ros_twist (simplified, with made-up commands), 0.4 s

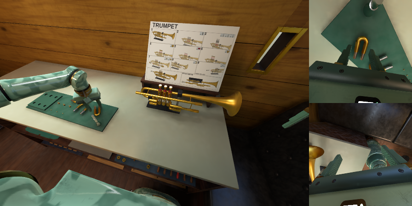R 360 -360 240, -1 0 -100, -87 -50 1, 110. L 435 450 48, 0 -1 -100, -59 81 0, 48. Base. Head 15 48. Camera 145 20 525, 65 17 -74, 26 -97 0

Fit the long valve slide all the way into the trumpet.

right_twist: {linear: {x: 0.000, y: 0.000, z: 0.000}, angular: {x: 0.00, y: 0.00, z: 0.00}}
right_gripper: {position: 0.110}
left_twist: {linear: {x: 0.001, y: 0.001, z: -0.047}, angular: {x: 0.00, y: -0.02, z: 0.02}}
left_gripper: {position: 0.048}
cmd_vel: {linear: {x: 0.000, y: 0.000}, angular: {z: 0.000}}
head: {pan: 0.00, tilt: 0.00}
